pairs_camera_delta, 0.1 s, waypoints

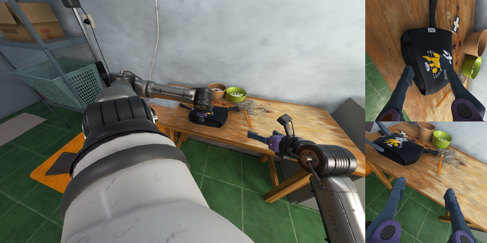R 323 53 487, -1 -16 99, 100 -1 1, 88. L 111 -47 678, 15 20 97, 22 -96 16, 60. Camera 505, 0 -73 -69

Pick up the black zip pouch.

R: position x=+0 y=-1 z=-1 rotation rx=+0.1 ry=+0.0 rz=+0.0 | L: position x=+21 y=+18 z=-7 rotation rx=-0.9 ry=+1.0 rz=+0.9
